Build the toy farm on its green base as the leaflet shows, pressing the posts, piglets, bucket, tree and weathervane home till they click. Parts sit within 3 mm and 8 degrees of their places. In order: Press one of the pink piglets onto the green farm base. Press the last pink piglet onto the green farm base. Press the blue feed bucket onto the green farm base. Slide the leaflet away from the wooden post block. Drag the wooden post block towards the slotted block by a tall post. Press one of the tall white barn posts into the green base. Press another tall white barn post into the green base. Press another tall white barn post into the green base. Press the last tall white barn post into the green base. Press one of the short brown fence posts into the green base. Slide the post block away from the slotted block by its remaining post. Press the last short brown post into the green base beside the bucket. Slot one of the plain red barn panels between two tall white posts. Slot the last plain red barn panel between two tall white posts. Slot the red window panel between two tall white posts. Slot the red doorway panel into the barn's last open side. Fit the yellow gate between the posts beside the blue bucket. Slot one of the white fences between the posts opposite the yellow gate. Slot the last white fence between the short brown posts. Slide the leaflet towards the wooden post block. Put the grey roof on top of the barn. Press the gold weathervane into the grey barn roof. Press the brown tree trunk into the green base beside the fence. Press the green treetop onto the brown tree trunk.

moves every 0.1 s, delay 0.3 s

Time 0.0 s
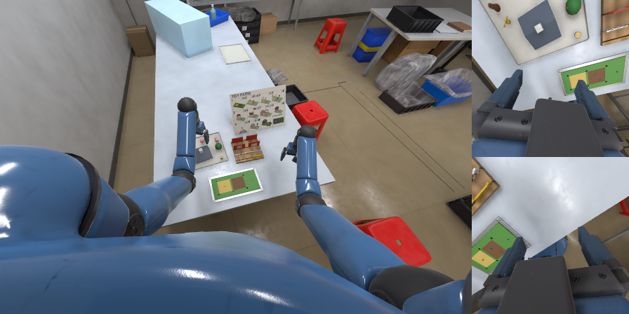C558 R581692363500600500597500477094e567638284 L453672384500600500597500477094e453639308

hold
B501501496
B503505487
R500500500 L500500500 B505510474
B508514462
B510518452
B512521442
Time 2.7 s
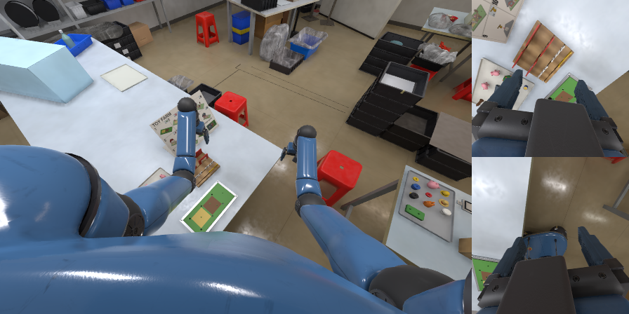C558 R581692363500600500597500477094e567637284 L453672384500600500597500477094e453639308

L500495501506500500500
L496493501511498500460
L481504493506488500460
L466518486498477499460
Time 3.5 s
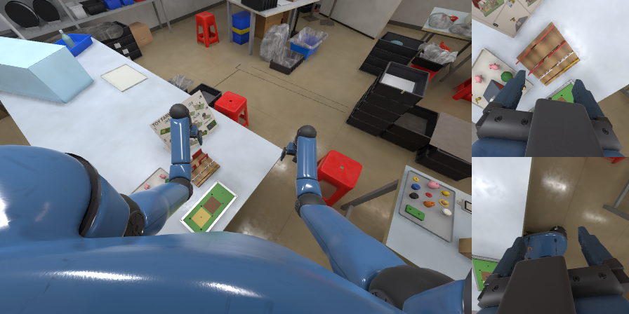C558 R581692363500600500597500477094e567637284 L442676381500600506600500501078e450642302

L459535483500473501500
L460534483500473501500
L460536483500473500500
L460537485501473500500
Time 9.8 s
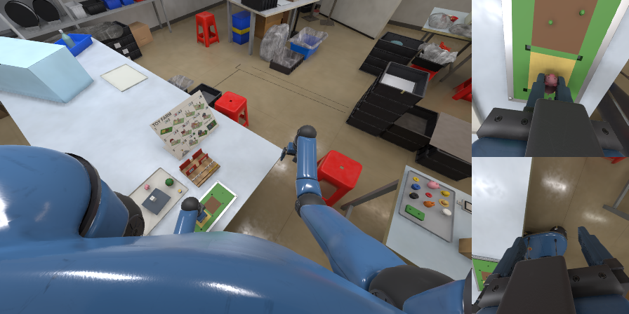C558 R581692363500600500597500477094e567637284 L455731296500600500578500437022e452645220

L500506499
hold
hold
L499503500500500499511
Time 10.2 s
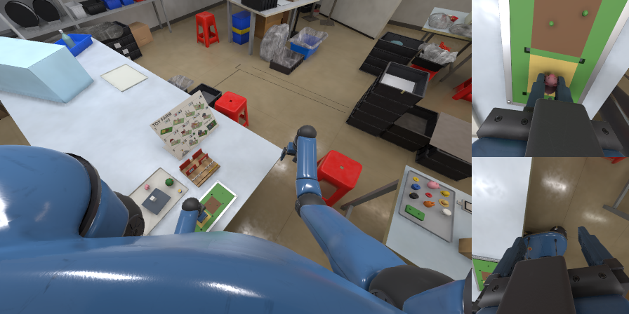C558 R581692363500600500597500477094e567638284 L454733296499600500578501437022e451646222

L499500501
hold
L499500501500500500500
hold
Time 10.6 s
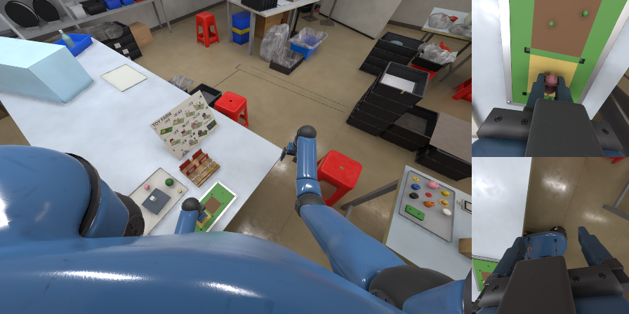C558 R581692363500600500597500477094e567637284 L454733296500600500578500437022e452646221

L500499500
hold
hold
L500491500
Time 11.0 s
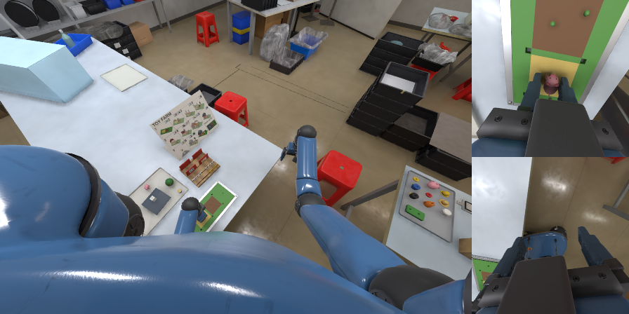C558 R581692363500600500597500477094e567638284 L454733297500600500578500437033e452646222

L500482500
L500479499
L500481500500500500505
L497488508500499500500
L494495518500496500500
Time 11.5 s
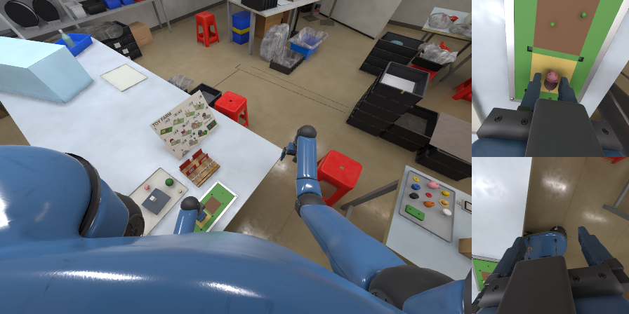C558 R581692363500600500597500477094e567637284 L454729297500600500578500437033e452645220

L489498532499493500500
L484497546500490500500
L481496552500488500500
L479495552500487500500
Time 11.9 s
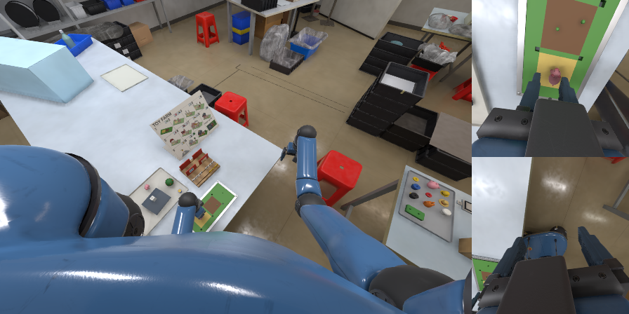C558 R581692363500600500597500477094e567638284 L453723301500600500579500439038e453646223

L475495550500487500500
L472496548500486501500
L468497546500485501500
L463497542500485500500
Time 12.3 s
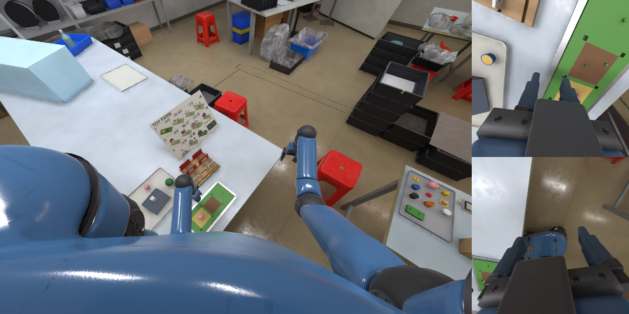C558 R581692362500600500597500477094e567637284 L445722322500600500589500454038e455652243

L456498534500484500500
L451499526500483501500
L447499516501484501500
L445500508501484500500
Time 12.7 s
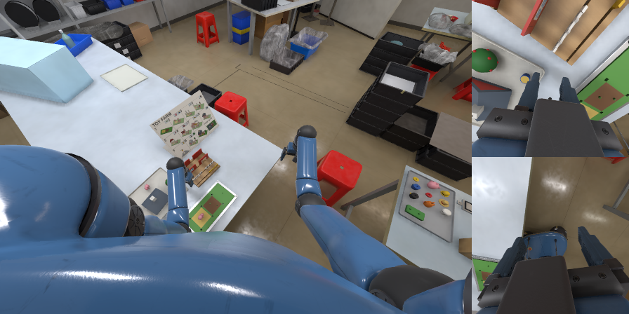C558 R581692363500600500597500477094e567638284 L431721343500600500597499475038e451653266

L444501499500485500500
L444502493500486501500
L445505489500487501500
L446508486500488501500
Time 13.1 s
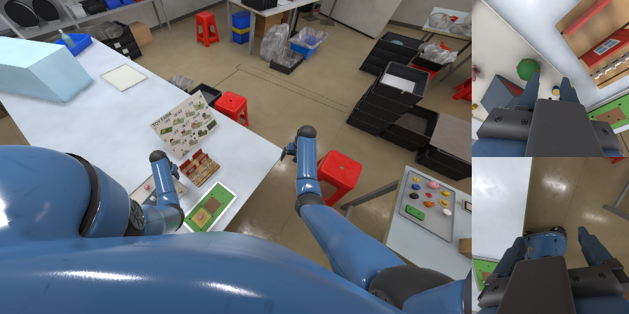C558 R581692362500600500597500477094e567637284 L407721351501600500600499501038e442650280

L448509485500488501500
L452509485500489501500
L464507488500492501500
L478505492500495501500
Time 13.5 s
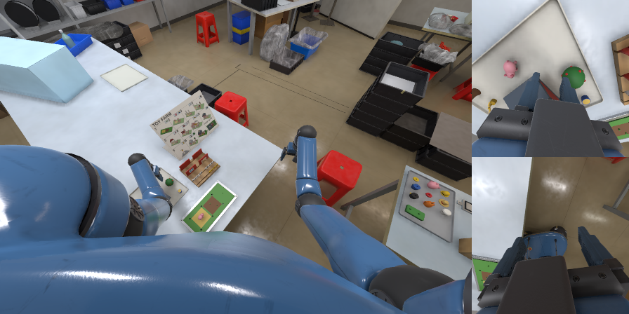C558 R581692363500600500597500477094e567638284 L383723347501600500598499521038e431646286

L490502496
hold
L500499500500500500500
hold
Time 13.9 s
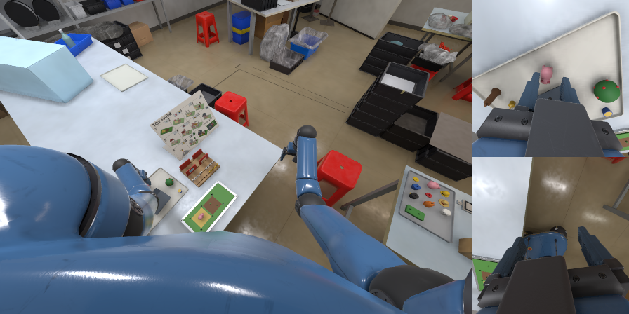C558 R581692363500600500597500477094e567638284 L366726342500600500594500534038e421642289

hold
L500508500500502500500
L500516500500504500500
L500518500
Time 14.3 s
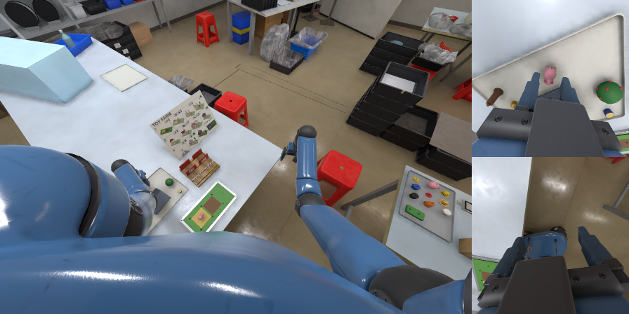C558 R581692363500600500597500477094e567637284 L365726342500600500594500534038e420641290

L500516500
L500509500
hold
hold
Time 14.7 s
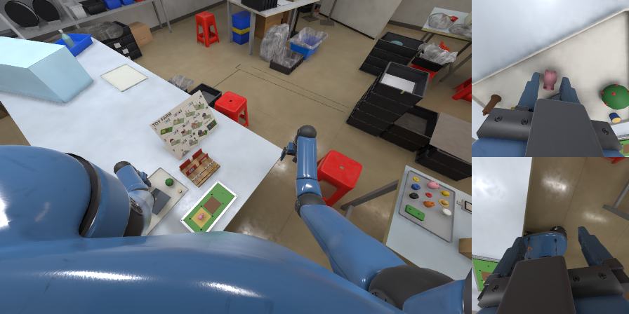C558 R581692363500600500597500477094e567637284 L365732342500600500595500531038e418639292

L500499500500500500462
hold
L500500500
hold
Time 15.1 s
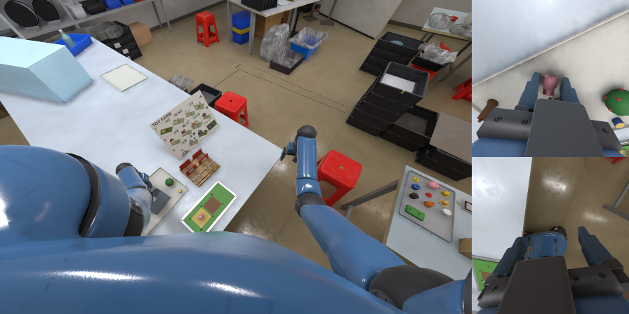C558 R581692363500600500597500477094e567637284 L365735342500600500595500531038e417638293

hold
hold
hold
hold
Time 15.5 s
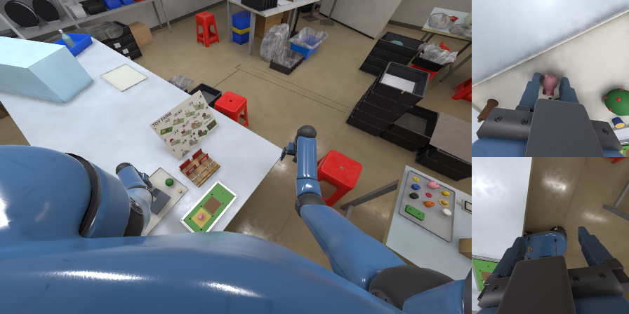C558 R581692363500600500597500477094e567637284 L365735342500600500595500531029e416638293

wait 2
L500490500
L503480499500499500500
L514474496500492500500
L525470493500485500500
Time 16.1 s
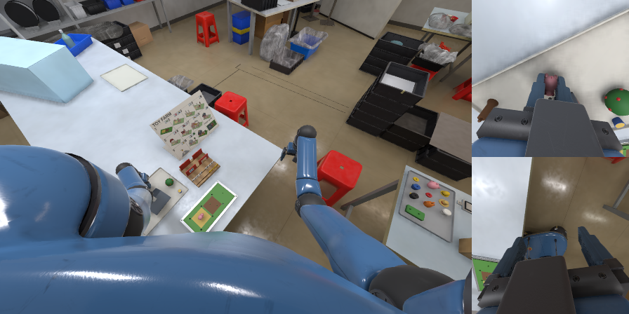C558 R581692363500600500597500477094e567637284 L365734342500600500595500531022e417638293

L537470490500478500500
L547473488500471500500
L554482486500467499500
L557491485500465499500
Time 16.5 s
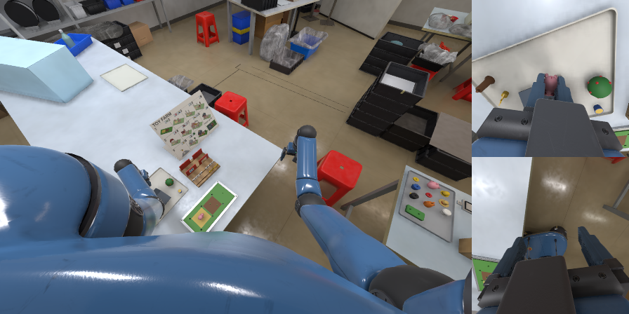C558 R581692363500600500597500477094e567637284 L373722340499600500589500546022e426645285

L558498484500464499500
L559502484500464499500
L559506485500464499500
L559509485500464499500
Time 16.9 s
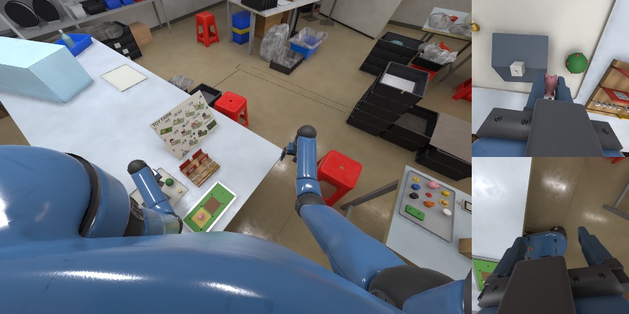C558 R581692363500600500597500477094e567637284 L397715333499600500555500583022e443652271

L558512485500465499500
L558513484500464499500
L558513484500464499500
L558514485501465499500
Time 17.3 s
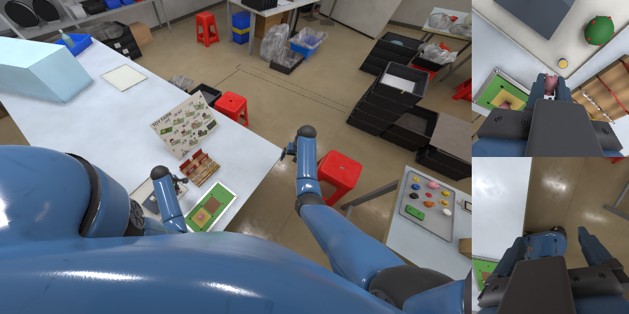C558 R581692363500600500597500477094e567637284 L422718327499600500504500600022e454654256

L557515486501465499500
L555515486500466499500
L544512488500473499500
L530509491500481499500
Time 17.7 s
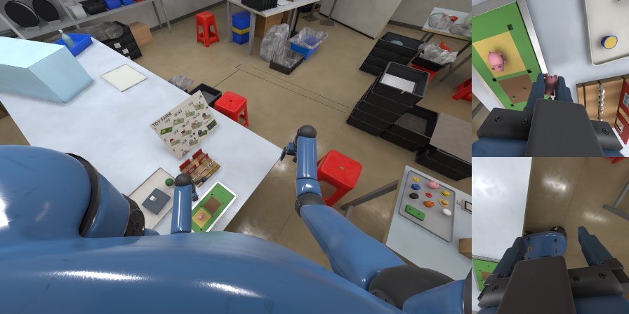C558 R581692363500600500597500477094e567637284 L448724320499600500452499588022e455652242

L517505495500489499500
hold
hold
L499504499500499500500
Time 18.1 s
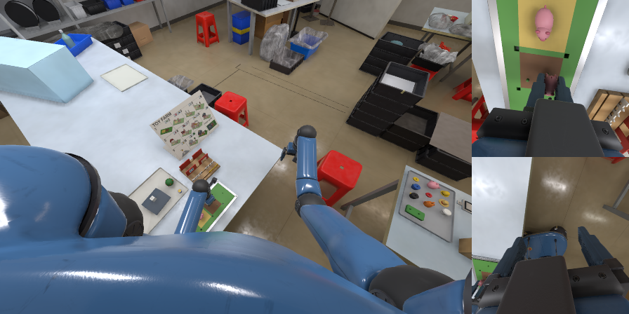C558 R581692363500600500597500477094e567637284 L465728315500600500424500565022e449652239

L499507499
L499508500500499500500
L499509500
L500508500
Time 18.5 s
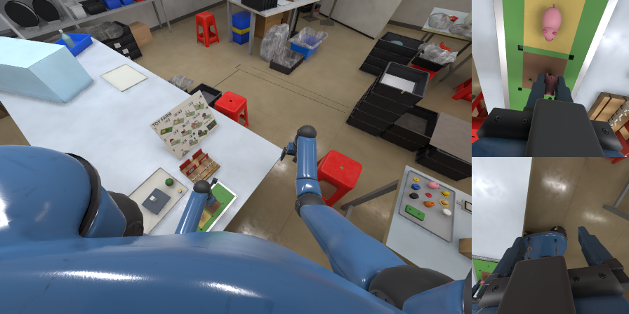C558 R581692363500600500597500477094e567637284 L465730315500600500423500563022e449652239

L500507500
L500506500
hold
hold
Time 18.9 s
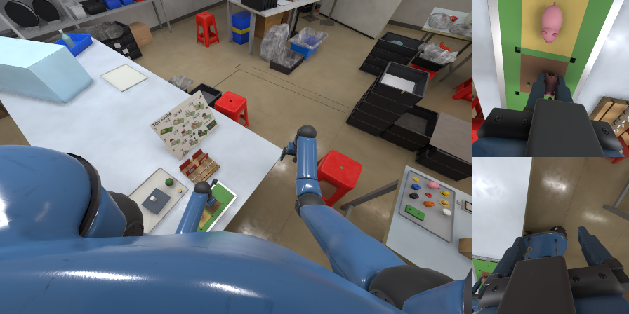C558 R581692363500600500597500477094e567638284 L465733315500600500422500563022e449652240

L500503501500500500511
L500501502
L500500503
hold
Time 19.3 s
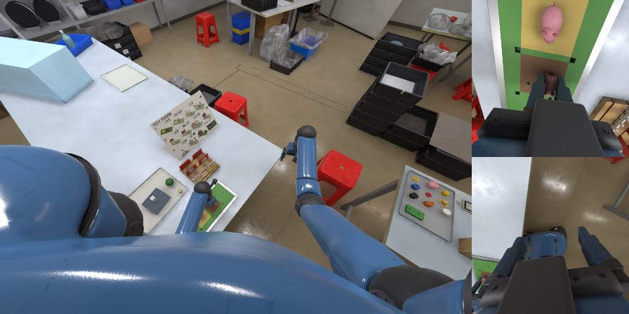C558 R581692363500600500597500477094e567638285 L465733316500600500422500563022e449652241

hold
hold
hold
hold
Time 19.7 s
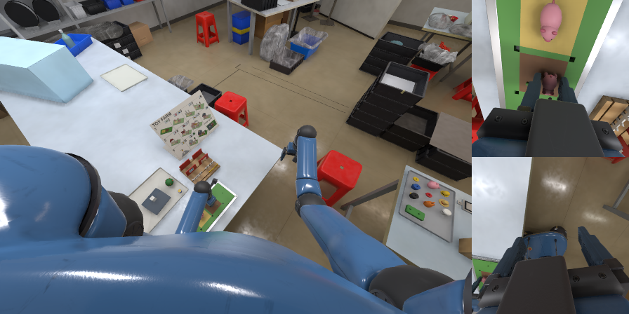C558 R581692363500600500597500477094e567638284 L465733316500600500422500563033e450652240

L500491500
L499481500500500500503
L498470500500501500500
L494464502500505500500
L481473507500518500500
L468488512499530500500
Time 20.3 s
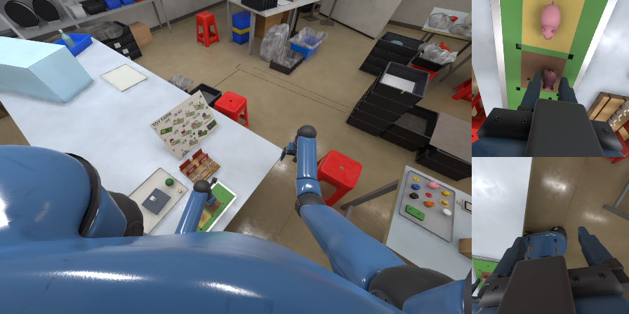C558 R581692363500600500597500477094e567637284 L465729316500600500422500563033e449652239

L462498515499535500500
L460503516500537501500
L459508516500537501500
L460513515500537501500
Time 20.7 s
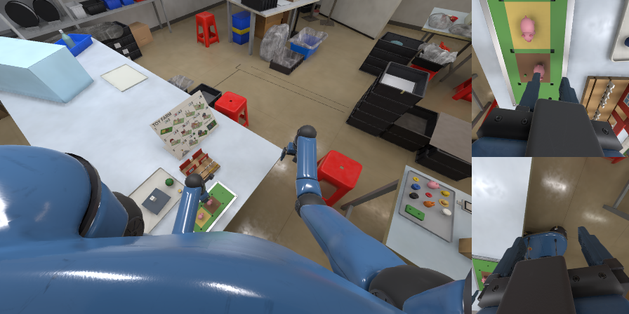C558 R581692363500600500597500477094e567638284 L457717319500600500441500581036e452652240

L460515516500538500500
L460516516500537500500
L460518515500536501500
L462518514500535501500
